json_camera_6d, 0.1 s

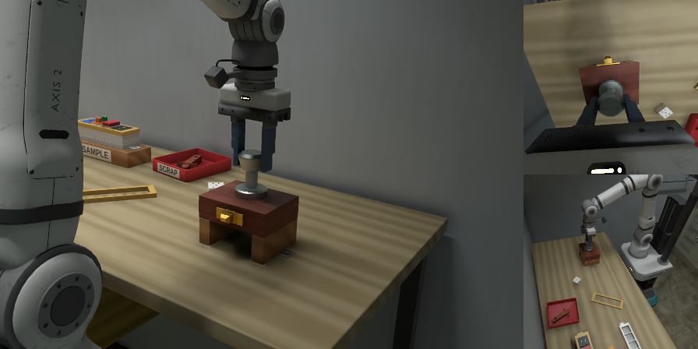R -15 -23 856, -3 95 31, -82 -20 53, 45. Camera 393, 4 -95 -31
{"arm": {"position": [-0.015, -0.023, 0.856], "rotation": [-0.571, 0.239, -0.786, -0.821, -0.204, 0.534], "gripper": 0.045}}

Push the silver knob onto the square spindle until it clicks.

{"arm": {"position": [-0.016, -0.015, 0.859], "rotation": [-0.571, 0.239, -0.785, -0.821, -0.204, 0.534], "gripper": 0.030}}
